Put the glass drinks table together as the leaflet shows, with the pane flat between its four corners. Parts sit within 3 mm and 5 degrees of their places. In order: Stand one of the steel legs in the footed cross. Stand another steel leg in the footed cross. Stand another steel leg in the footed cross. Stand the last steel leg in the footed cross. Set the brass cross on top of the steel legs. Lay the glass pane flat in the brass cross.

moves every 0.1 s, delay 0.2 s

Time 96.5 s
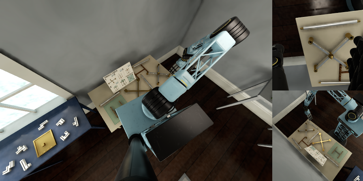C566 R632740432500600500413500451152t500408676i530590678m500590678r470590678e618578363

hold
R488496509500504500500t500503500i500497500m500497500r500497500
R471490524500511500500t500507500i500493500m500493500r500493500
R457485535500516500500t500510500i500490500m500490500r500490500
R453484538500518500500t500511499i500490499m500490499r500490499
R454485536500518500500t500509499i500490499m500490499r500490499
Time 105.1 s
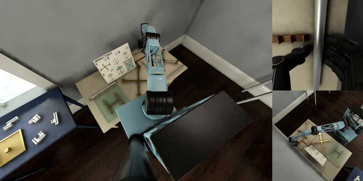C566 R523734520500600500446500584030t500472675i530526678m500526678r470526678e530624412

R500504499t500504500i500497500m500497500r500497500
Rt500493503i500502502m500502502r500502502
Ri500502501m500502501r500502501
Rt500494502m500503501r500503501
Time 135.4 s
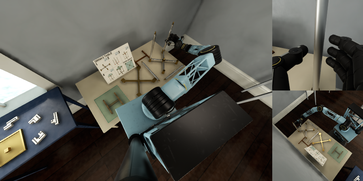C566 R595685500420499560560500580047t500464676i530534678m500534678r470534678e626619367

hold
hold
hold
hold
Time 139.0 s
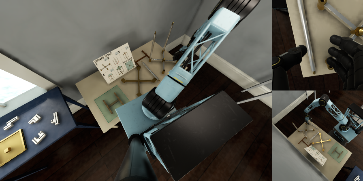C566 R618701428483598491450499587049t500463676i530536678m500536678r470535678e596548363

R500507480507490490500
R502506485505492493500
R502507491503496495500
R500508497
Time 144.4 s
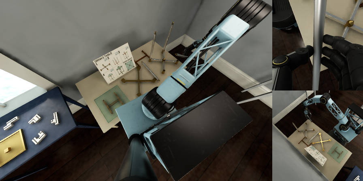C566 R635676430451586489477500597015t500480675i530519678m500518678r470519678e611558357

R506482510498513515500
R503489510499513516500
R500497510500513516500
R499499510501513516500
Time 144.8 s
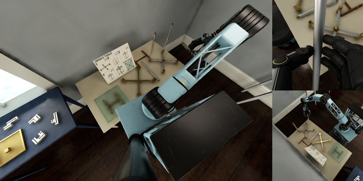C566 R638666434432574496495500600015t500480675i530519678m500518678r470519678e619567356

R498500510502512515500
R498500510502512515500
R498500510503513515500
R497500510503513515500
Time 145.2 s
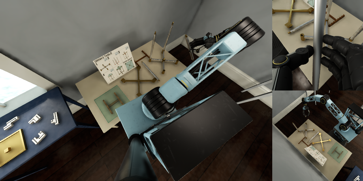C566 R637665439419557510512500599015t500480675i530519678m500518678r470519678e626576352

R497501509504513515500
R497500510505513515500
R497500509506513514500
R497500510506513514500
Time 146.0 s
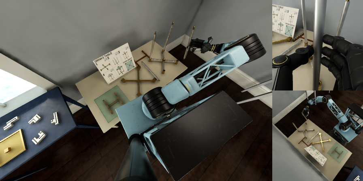C566 R635664448413518546547501588015t500480675i530519678m500518678r470519678e637586340

R497508506506509508500
R498509504504506505500
R499508501
R499507500501501501500
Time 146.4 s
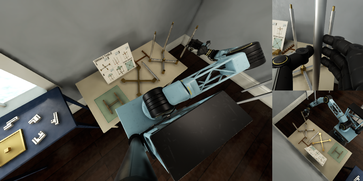C566 R633666452419502559559500581015t500480675i530519678m500518678r470519678e641592336

hold
R500501500500500500500
R500499500
hold
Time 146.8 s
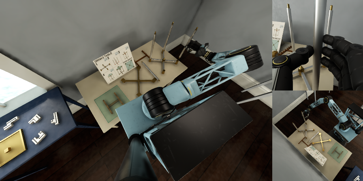C566 R633669452420500560560500580015t500480675i530519678m500518678r470519678e641594336

R499501500
R500509499
R500519499
R500523499
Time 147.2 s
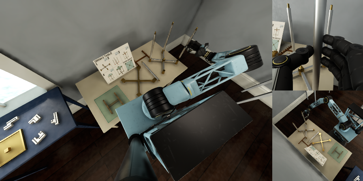C566 R634670452420500560560500580015t500480675i530519678m500518678r470519678e641595336

R499520500
R498514500
R498511501
R499510501
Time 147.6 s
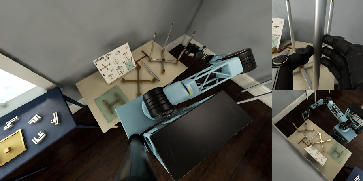C566 R633678452420500560560500580015t500480675i530519678m500518678r470519678e642601338

R500511500
R500511499
R500509499
R499506500
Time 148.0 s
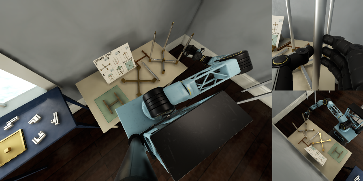C566 R633683452420500560560500580015t500480675i530519678m500519678r470519678e642605339

hold
hold
hold
R501501499t500515494i500492497m500491497r500492497
Rt500499500i500499500m500499500r500499500
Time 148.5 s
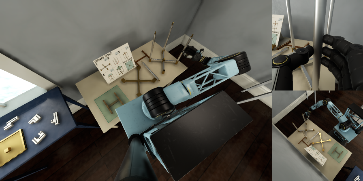C566 R633684452420500560560500580015t500480675i530519678m500519678r470519678e642606339

Ri500501500m500501500r500501500
hold
Rt500500499i500501500m500501500r500501500
Ri500501500m500501500r500501500
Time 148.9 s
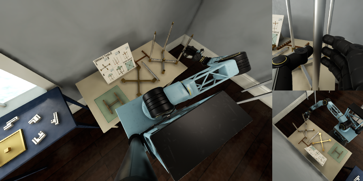C566 R633685452420500560560500580019t500478675i530520678m500520678r470520678e643606339

Rt500496500i500505500m500505500r500505500
Rt500490501i500509500m500510500r500509500
Rt500487501i500511500m500511500r500511500
Rt500487501i500511500m500511500r500511500
Rt500492500
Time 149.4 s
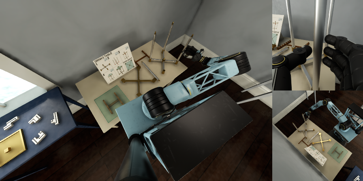C566 R633685452420500560560500580034t500471676i530528678m500528678r470528678e643606339

hold
hold
hold
hold
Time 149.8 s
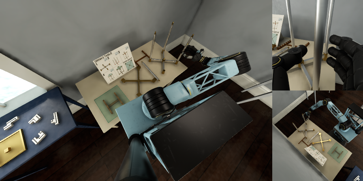C566 R633685452420500560560500580049t500463676i530535678m500535678r470535678e643606339

hold
hold
hold
R513500490
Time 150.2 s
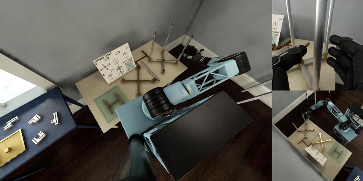C566 R633685452420500560560500580049t500463676i530535678m500535678r470535678e643606339

R524499481
R528498475499500499500
R520496476497500497500
R509492478495500493500
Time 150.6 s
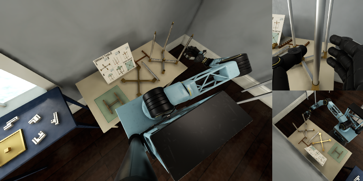C566 R641685446420501560560500580049t500463676i530535678m500535678r470535678e644607335

R501488478493501490500
R491485480491501488500e493445485
R485485481490501487500e487439486
R482484482489500486500e481437491
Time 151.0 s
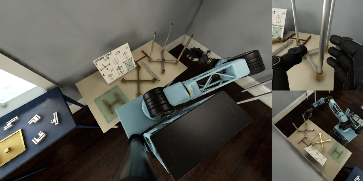C566 R642681437422516560561500579049t500463676i530535678m500535678r470535678e643591329

R480483482489500486500e474435496
R477484484489501485500e469436498
R473486484488501485500
R467489485488501485500
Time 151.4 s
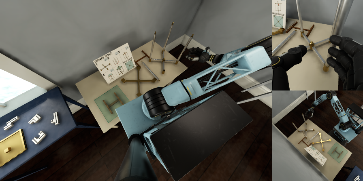C566 R634675430428539558563500578049t500463676i530535678m500535678r470535678e634565326

R461492487488502486500
R457495488487503486500
R453496490487503485500
R450497491487503485500
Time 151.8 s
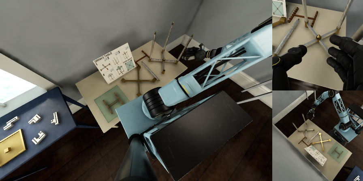C566 R619672424441562551565500576049t500463676i530535678m500535678r470535678e616541327

R449498490486503485500
R451499491486503486500
R454501493488503488500
R458503495489503489500
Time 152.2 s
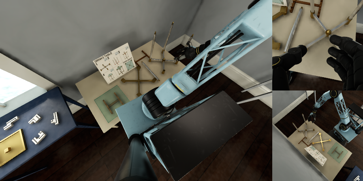C566 R599672419458581540569500572049t500463676i530535678m500535678r470535678e593524331

R462508498490503490500
R462512501490503491500e464492518
R464516503491503492500e472497519
R465519504491503492500e477501522
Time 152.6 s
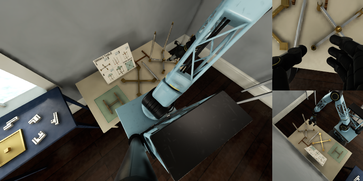C566 R584676418472591530573500569049t500463676i530535678m500535678r470535678e576517337

R465522506491504492500e478505527
R465524506492504493500e475508530
R467524506493504494500e471509531
R467523506493503494500e468510532
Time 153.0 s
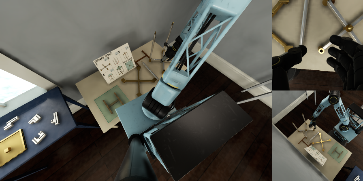C566 R569685420483597520576500565049t500463676i530535678m500535678r470535678e567519347

R468523507492503493500e465512533
R468523507492504493500e463514533
R468524506492504494500e463516532
R469524506493504494500e462517531
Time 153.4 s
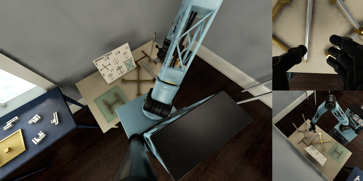C566 R556694422492599510579500561049t500463676i530535678m500535678r470535678e554524360

R471523505493503495500e461518528
R479519504495502496500
R490514502
R498508500
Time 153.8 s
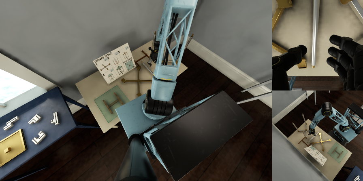C566 R545704424499600500582500558049t500463676i530535678m500535678r470535678e539531371

hold
hold
hold
hold
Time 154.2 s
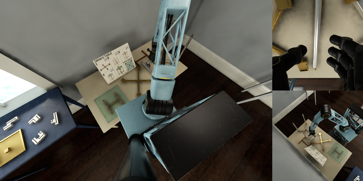C566 R545706424500600500582500558049t500463676i530535678m500535678r470535678e538532373

hold
R500521498t500502500i500498500m500497500r500498500
R499542497t500505500i500494500m500494500r500495500
R499553497t500509500i500495500
R499547498t500505500i500495500m500494500r500495500
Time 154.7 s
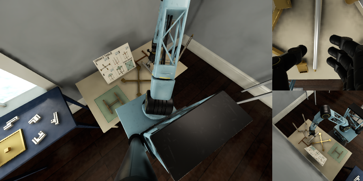C566 R545714423500600500582500558046t500464676i530533678m500533678r470534678e539538379

R500538497t500505500i500495500m500494500r500495500
R500530499t500504500i500495500r500495500
R500521500t500504499i500498499m500498499r500498499
R499513499t500513496i500494498m500494498r500494498
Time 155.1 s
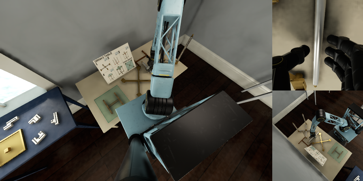C566 R544731422500600500582500558032t500471676i530527678m500526678r470528678e540550388

R500507500t500501500i500499500m500499500r500499500
Rt500507498i500496499m500496499r500496499
Rt500495502i500501501m500502501r500501501
Rt500495502i500502501m500503501
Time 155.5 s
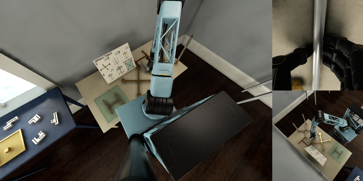C566 R545734423500600500582500558022t500477674i530523677m500522677r470524677e540553390

Ri500501501m500501501
R499501499t500496502i500497501m500497501r500498501
Rr500497501
Ri500496500m500496500
Ri500495500m500495500r500495500
Ri500495500m500495500r500495500
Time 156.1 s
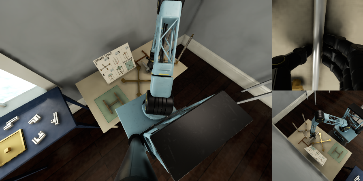C566 R544733423500600500582500558022t500475675i530521678m500520678r470522678e540553390

Ri500495500m500501500r500495500
Ri500499500m500502500r500495500
Rr500495500
R499502499t500499500i500499500m500499500r500499500
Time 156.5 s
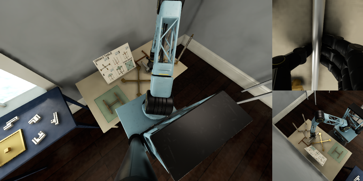C566 R544733423500600500582500558021t500475675i530518678m500519678r470518678e540553390

Rt500511497i500493498m500493498r500495498
Rt500522491i500487495m500487495r500489495
Rt500530486i500484493m500484494r500485493
Rr500485494
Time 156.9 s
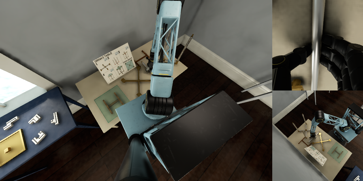C566 R544733423500600500582500558017t500476675i530516678m500516677r470516678e540553390

Rt500528487i500484494r500485494
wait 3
R500493499
R500485499
R501475500
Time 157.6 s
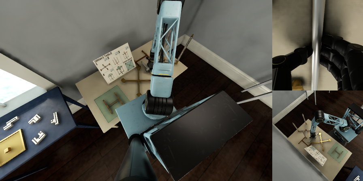C566 R544733422500600500582500558015t500477674i530516678m500516677r470516677e540552390

R502467500501500501500
R504459500503498502500
R507454498505496504500
R511452498507494505500
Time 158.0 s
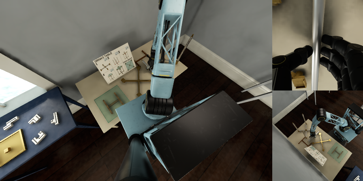C566 R545720422499600502581500558015t500477674i530516678m500516677r470516677e542542382

R513451498508493507500e539465456
R513453498508493508500e537468455
R513455498508493508500e535473455
R513457498508493508500e533477456
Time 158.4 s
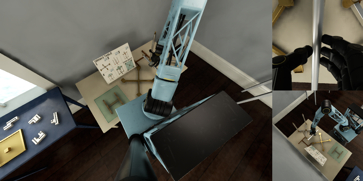C566 R549701422490599512576500566015t500477674i530516678m500516677r470516677e555528364

R513457498507493508500e529479456
R512457498507494508500e523482458
R513455498507493509500e515482458
R515450498508492510500e506482460
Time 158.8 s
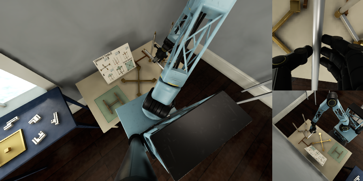C566 R554684421478595521569500572015t500477674i530516678m500516677r470516677e566518347

R516450499509491512500e503484465
R516455499510491512500e509490471
R517466499509491513500e520498479
R519477499509491514500e530507487
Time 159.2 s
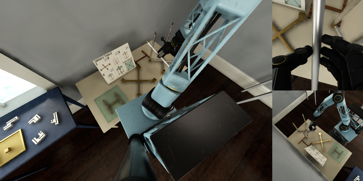C566 R560664421462588529560499580015t500477674i530516678m500516677r470516677e568512332

R519488499509491515500
R520496499509491516500
R520500499508490516500
R520502499508490516500e544528510
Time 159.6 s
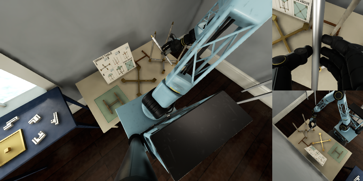C566 R567657420442574533549500587015t500477674i530516678m500516677r470516677e581516328

R519503499507491516500
R518503499507491516500
R519502499506491517500
R519502499506491517500
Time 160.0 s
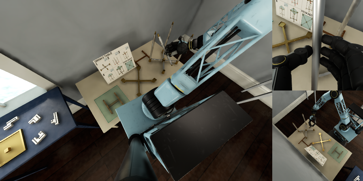C566 R574657420423556531537500593015t500477674i530516678m500516677r470516677e599528332

R517503499505491517500
R516504498505491517500
R515506497504492517500
R513509495504493518500
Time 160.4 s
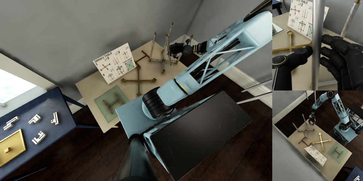C566 R581658419409534523524500597015t500477674i530516678m500516677r470516677e616545335

R510513494503493517500
R508517493503494517500
R505517494502495514500
R503517495501497510500
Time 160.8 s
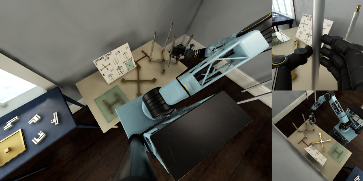C566 R586662417402510515515500599015t500477674i530516678m500516677r470516677e628565339

R501513497501498505500
R500510498
R499505500
hold
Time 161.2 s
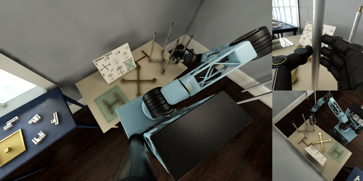C566 R587668415401500511511500599015t500477674i530516678m500516677r470516677e633576340

hold
hold
R500509501
R499519502
R499524502500500501500
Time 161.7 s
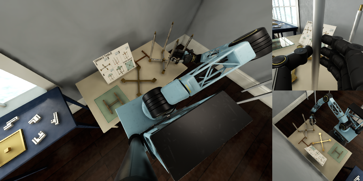C566 R586669416401500511511500599015t500477674i530516678m500516677r470516677e633577341

R499520501i500483493
R499515500
R498511500
R498510500
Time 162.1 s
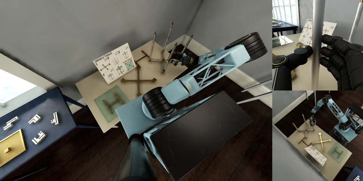C566 R586678416401499511511500599015t500477674i530516678m500516677r470516677e635585343

R499511500
R500511500
R500510500
R500506500
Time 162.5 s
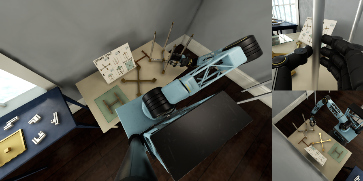C566 R586682416401500511511500599015t500477674i530516678m500516677r470516677e636588344

hold
hold
hold
R500500499t500514495i500491497m500493498r500492498
R501500499t500499500i500499500m500499500r500499500
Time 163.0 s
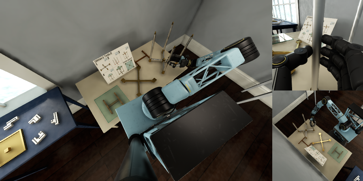C566 R586685416401500511511500599015t500477674i530516678m500516677r470516677e636590345

Ri500501500m500501500r500501500
hold
Rt500500499i500501500m500501500r500501500
Ri500501500m500501500r500501500
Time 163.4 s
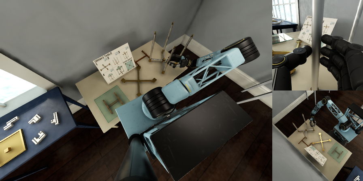C566 R586685416401500511511500599019t500475675i530517678m500517677r470517678e636590345

Rt500496500i500505500m500506500r500505500
Rt500490501i500513500m500512500r500513500
Rt500486501i500515500m500515500r500515500
Rt500485501i500515500m500515501r500515500
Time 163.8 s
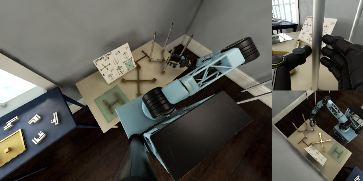C566 R586685416401500511511500599027t500472675i530522678m500522677r470522678e636590345

Rt500486501i500513500m500513501r500513500
Rt500487500i500512500m500512500r500512500
Rt500487500i500512500m500512500r500512500
Rt500487500i500512500m500512500r500512500
